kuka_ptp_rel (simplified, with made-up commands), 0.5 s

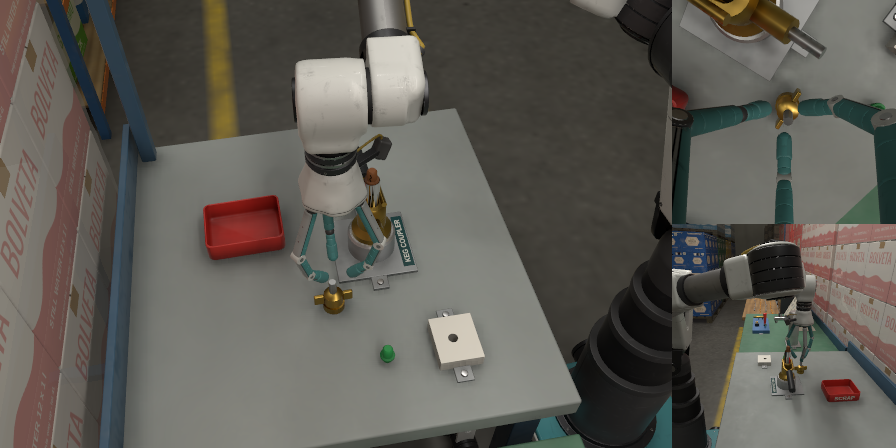R joints 113 35 -107 120 100 -77 -8, 511 -71 80, 1 0 -100, 0 100 0, 29, tips 0 -20 199, 19 11 199, -18 11 199. Torso joints 309. Camera 596 476 814, -10 -64 -76, -98 20 -3

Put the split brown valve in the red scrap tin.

PTP_REL {A1 8.96, A2 8.70, A3 5.59, A4 5.39, A5 10.52, A6 -7.97, A7 -2.34}
GRIP(16.1)
SET_thumb({thumb_x 0.0, thumb_y 0.5, thumb_z 0.1})
SET_index({index_x -0.8, index_y -0.6, index_z 0.7})
SET_middle({middle_x 0.0, middle_y -0.1, middle_z 0.7})
